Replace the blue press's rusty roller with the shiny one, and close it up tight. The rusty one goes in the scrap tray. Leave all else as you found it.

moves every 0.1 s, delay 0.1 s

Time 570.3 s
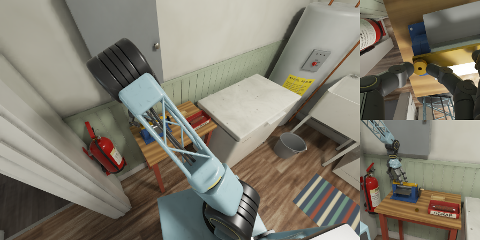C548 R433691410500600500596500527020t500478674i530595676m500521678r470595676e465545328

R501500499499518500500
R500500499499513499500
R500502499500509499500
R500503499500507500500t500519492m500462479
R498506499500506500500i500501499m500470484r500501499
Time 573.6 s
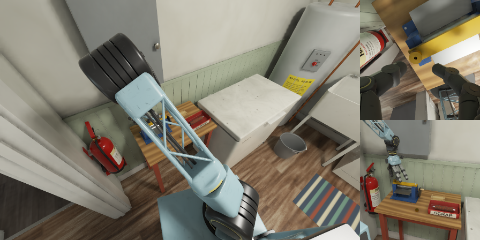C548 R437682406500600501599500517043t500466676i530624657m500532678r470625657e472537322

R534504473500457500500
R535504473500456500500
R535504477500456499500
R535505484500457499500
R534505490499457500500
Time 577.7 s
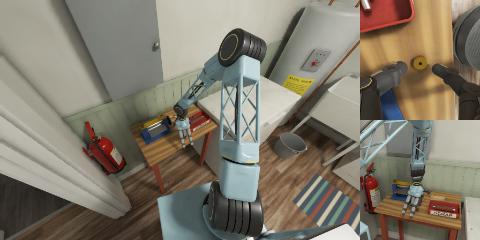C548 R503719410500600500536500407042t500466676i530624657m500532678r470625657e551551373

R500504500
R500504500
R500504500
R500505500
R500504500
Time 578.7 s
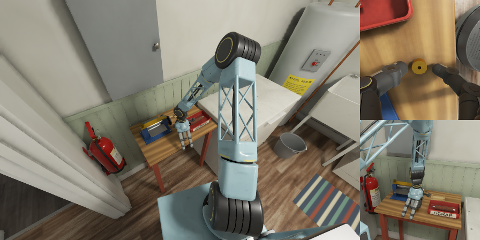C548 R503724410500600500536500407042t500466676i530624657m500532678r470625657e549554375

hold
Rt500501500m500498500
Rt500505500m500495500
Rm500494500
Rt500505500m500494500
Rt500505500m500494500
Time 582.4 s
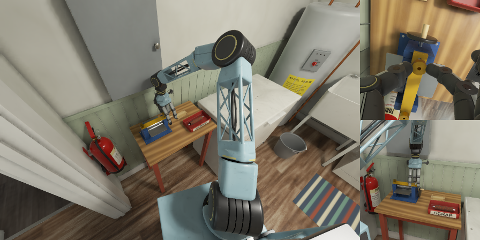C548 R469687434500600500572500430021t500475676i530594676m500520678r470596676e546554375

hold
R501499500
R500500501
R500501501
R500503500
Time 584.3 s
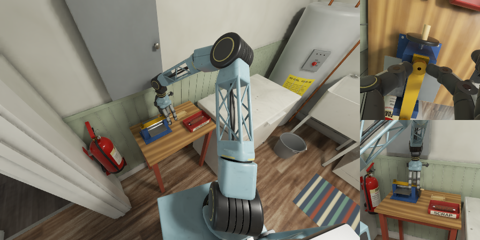C548 R469690435500600500572500430021t500475676i530594676m500520678r470596676e546555376

R500500500500539500500
R500500500500546500500m500482493r500499500
R500500500500546500500
R500500500500547500500
R499500500500548500500
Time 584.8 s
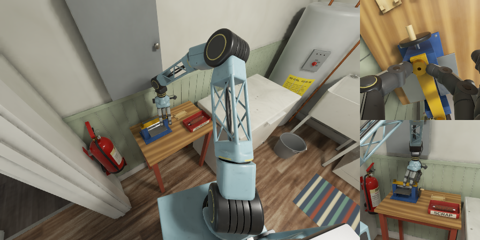C548 R469690435500600500506500400021t500475676i530594676m500520678r470595676e536550372

R500500500500548500500
R500500500500548500500
R500500500500548500500
R500500500500548499500
R500500500500548499500
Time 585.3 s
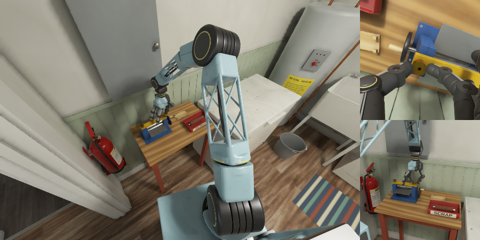C548 R469690435500600500424500435021t500476676i530594676m500520678r470595676e525545367

R500500500500548500500
R500500500500548500500
R500500500500549500500
R500500500500550500500
R500500500500550500500
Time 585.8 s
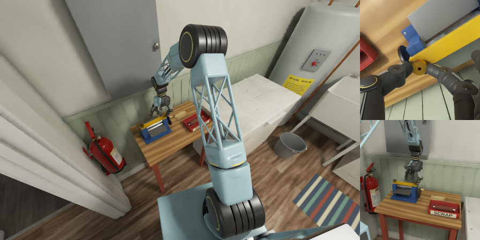C548 R469690435500600500402500522021t500476676i530594676m500520678r470595676e514543362

R501500500500550500500
R500500500500550500500
R500500500500551500500
R501500500500551499500
R501500500500550499500
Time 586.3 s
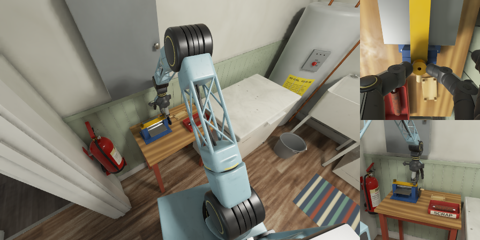C548 R470690435500600500463500593021t500476676i530594676m500520678r470595676e502542356

R500500500500550500500
R500500499500549500500
R500500499500548500500
R500500499500548500500
R500500499500548500500
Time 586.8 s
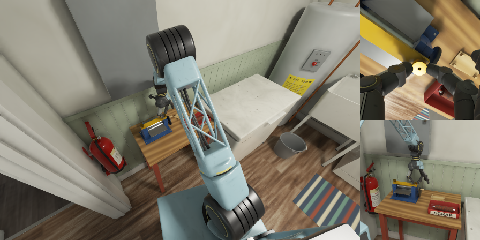C548 R470690435500600500561500579021t500476676i530594676m500520678r470595676e491543351

R500501500500548500500
R500500500499548500500
R500500499499548500500e475509490
R500501499500548500500
R499501499500548499500
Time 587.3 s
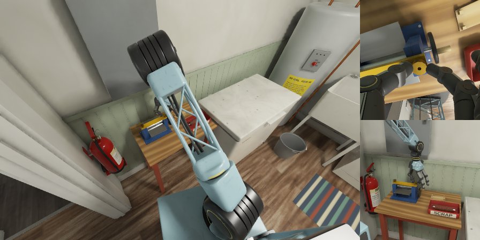C548 R470690435500600500600501508021t500476676i530594676m500520678r470595676e479547346

R500501500499547499500
R499501500499546500500
R499501499500546500500
R500501500500546500500
R500501500500546499500
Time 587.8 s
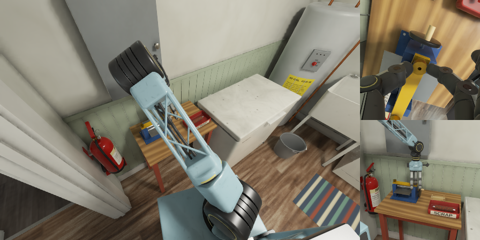C548 R470690435500600500569500427021t500476676i530594676m500521678r470595676e468553341

R499501500499546499500
R499501500499536500500t500506498m500490497
R500501500500517500500t500501500m500499500
Rt500499500m500501500
Rt500499500
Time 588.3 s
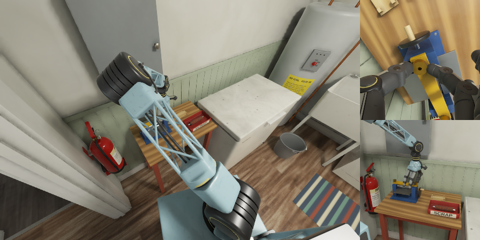C548 R470690435500600500516500401023t500475676i530594676m500522678r470595676e462557339

R500500500500488500500t500499500
R500500499500470500500t500499500i500502499m500501500r500502499
R501499500500458500500t500495500i500506498m500506500r500505497
R501499500500454500500t500493499i500517491m500508499r500516491
R500499500501453501500t500495500i500520489m500505500r500517490
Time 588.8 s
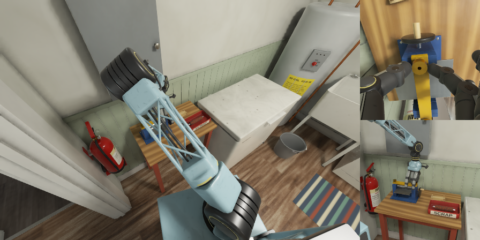C548 R470690435500600500559500419031t500472676i530598674m500526678r470598675e469552341

R500500499500453501500t500499500i500519488r500516490
R501499500500453500500i500513490r500513491
R500499500501452500500i500508493m500499500r500510492
R500499500501452501500i500505495r500508494
R501500500500452500500i500504497r500505496e518493508
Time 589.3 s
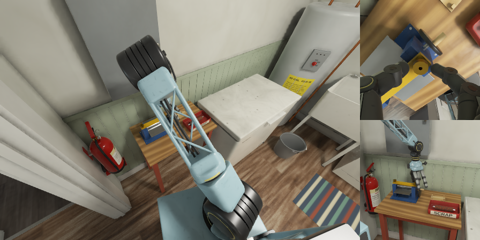C548 R470690435500600500600500498037t500469676i530622659m500529678r470620660e480546346

R500500500500452500500
R499500499500452500500
R501499500500452500500r500502498
R501499500500452501500
R500499500500452501500
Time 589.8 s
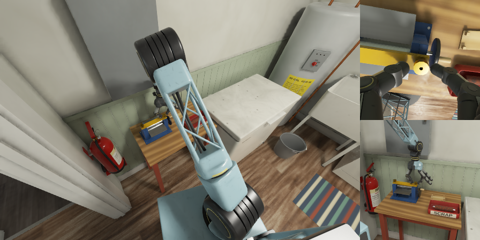C548 R470691435500600500562500578036t500469676i530625657m500529678r470622659e491543351

R501500500500452500500
R501500500500451500500
R500500500500451500500
R501500500500450500500
R500500500500450500500
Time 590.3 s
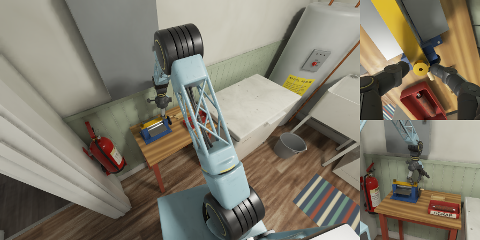C548 R470690435500600500473500596036t500469676i530625657m500529678r470623659e503542356

R500500500500450500500
R500499500500450500500
R501500500500450500500
R501500500500450500500
R500500500499450500500
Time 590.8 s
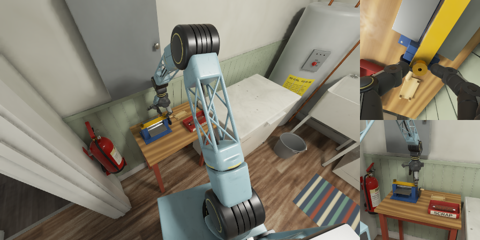C548 R470691435500600500405500533036t500469676i530625657m500529678r470623659e514542361

R500500500499451500500
R500501500500452500500
R500500499500452501500
R500499499500452500500
R501500500500453500500
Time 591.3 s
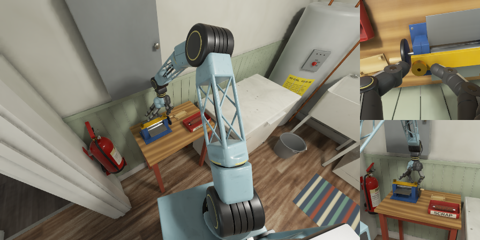C548 R469690434500600500418500443036t500469676i530625657m500529678r470623659e526545367

R500501500499453500500
R500501501499452500500
R500500501500452500500
R500501499500453500500
R500500499500453500500
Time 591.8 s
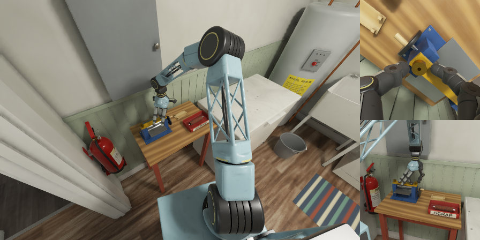C548 R469691434500600500496500400036t500469676i530625657m500529678r470623659e537550372

R501500500500454500500t500503500m500496500r500502498
R500501500500454500500t500505500m500494500
R500501500499459500500t500505500
R500500500499476500500t500505500m500494500
Rt500501500m500494500
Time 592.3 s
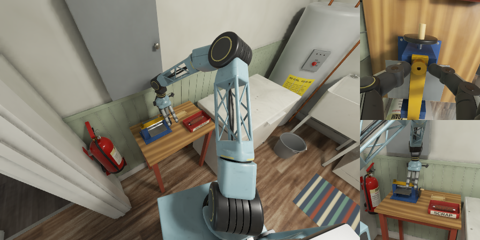C548 R469691434500600500570500428027t500473676i530625657m500523678r470622660e546556377

R499500499m500494500
Rt500504499m500496499
R500500500500500501500t500509497i500497503m500490496r500499500
Rt500513496i500493506m500484493r500496503
R499500499500512500500t500513496i500491508m500483493r500493506
